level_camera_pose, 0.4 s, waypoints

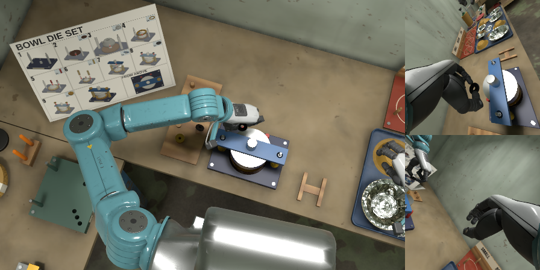R 435 1177 275, -17 86 48, -25 -51 83, 19, tips 15 30 125, 23 64 125, 6 64 125. L 94 1276 392, 0 100 0, -97 0 -23, 13, tips 18 -27 107, 18 -65 108, 6 -45 63. Base. Camera 1489, -1 96 28, 100 1 0
R609794319483586548475449583019t500500500i500500500m500500500 L523819348500600500403500477013t500500500i500500500m500500500 B500500500

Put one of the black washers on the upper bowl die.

Rm500499500 L544826337500600500405500467000t500497498i501505498
